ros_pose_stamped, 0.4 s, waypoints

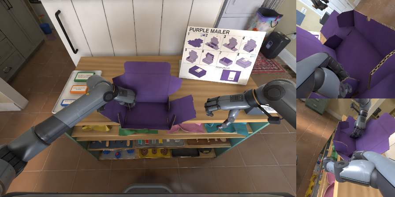R 414 -307 954, 0 0 -100, 33 94 0, 13, tips 81 54 98, 27 81 105, 6 85 111, -16 79 106. L 528 103 881, 26 5 -96, -8 100 3, 0, tips 17 -41 123, 24 -56 125, 6 -52 124, -13 -50 120. Base. Head 0 53. Camera 121 -1 1466, 61 0 -79, 0 -100 0
right_pose: {position: {x: 0.4137, y: -0.3072, z: 0.9544}, orientation: {x: 0.168, y: 0.986, z: -0.002, w: 0.002}}
right_gripper: {position: 0.0129}
right_thumb: {thumb_x: 0.0813, thumb_y: 0.0536, thumb_z: 0.0982}
right_index: {index_x: 0.0273, index_y: 0.0812, index_z: 0.1048}
right_middle: {middle_x: 0.0056, middle_y: 0.0848, middle_z: 0.1110}
right_ring: {ring_x: -0.0158, ring_y: 0.0790, ring_z: 0.1056}
left_pose: {position: {x: 0.5283, y: 0.1028, z: 0.8806}, orientation: {x: -0.038, y: 0.990, z: 0.022, w: 0.133}}
left_gripper: {position: 0.0000}
left_thumb: {thumb_x: 0.0171, thumb_y: -0.0414, thumb_z: 0.1229}
left_index: {index_x: 0.0243, index_y: -0.0557, index_z: 0.1246}
left_middle: {middle_x: 0.0056, middle_y: -0.0524, middle_z: 0.1240}
left_ring: {ring_x: -0.0128, ring_y: -0.0496, ring_z: 0.1196}
base: {forward: 0.0000, left: 0.0000, turn_left: 0.000}
head: {pan: 0.000, tilt: 0.919}

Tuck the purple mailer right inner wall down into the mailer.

right_pose: {position: {x: 0.4225, y: -0.3075, z: 0.9518}, orientation: {x: 0.169, y: 0.986, z: 0.011, w: 0.008}}
right_gripper: {position: 0.0394}
right_thumb: {thumb_x: 0.0912, thumb_y: 0.0258, thumb_z: 0.0975}
right_index: {index_x: 0.0276, index_y: 0.0812, index_z: 0.1048}
right_middle: {middle_x: 0.0056, middle_y: 0.0843, middle_z: 0.1106}
right_ring: {ring_x: -0.0157, ring_y: 0.0789, ring_z: 0.1056}
left_pose: {position: {x: 0.5285, y: 0.1050, z: 0.8674}, orientation: {x: -0.038, y: 0.992, z: 0.024, w: 0.122}}
left_thumb: {thumb_x: 0.0224, thumb_y: -0.0763, thumb_z: 0.1039}
left_index: {index_x: 0.0223, index_y: -0.0345, index_z: 0.1145}
left_middle: {middle_x: 0.0056, middle_y: -0.0412, middle_z: 0.1186}
left_ring: {ring_x: -0.0128, ring_y: -0.0472, ring_z: 0.1186}
base: {forward: 0.0000, left: 0.0000, turn_left: 0.001}
